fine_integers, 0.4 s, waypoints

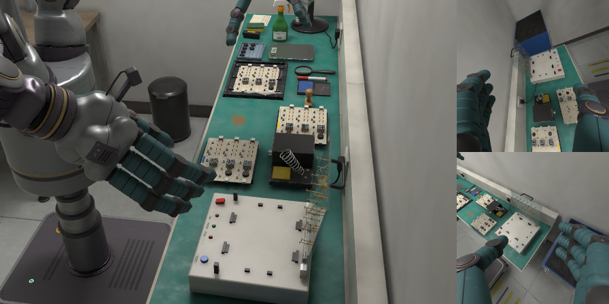R 637 -643 1371, 58 46 -68, 58 -81 -5, 126, tips 0 -78 232, 37 76 234, 0 76 234, -37 76 234. L 733 113 1316, 17 -80 -57, -92 7 -38, 202, tips 0 120 232, 37 -117 234, 0 -117 234, -37 -117 234. Camera 867 -1347 1945, -14 79 -60, 99 16 -3
63747,-64251,137147,-25212,-7740,-10799,12603,0,-7839,23189,3685,7594,23440,0,7594,23440,-3685,7594,23440,73257,11251,131635,15023,-19754,11754,20170,0,11957,23179,3685,-11692,23447,0,-11692,23447,-3685,-11692,23447

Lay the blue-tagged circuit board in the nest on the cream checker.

71013,-56119,128185,-25361,-2638,-9567,12707,0,-7904,23186,3685,7622,23440,0,7622,23440,-3685,7622,23440,73274,11240,131631,15007,-19745,11774,20170,0,11957,23179,3685,-11692,23447,0,-11692,23446,-3685,-11692,23446
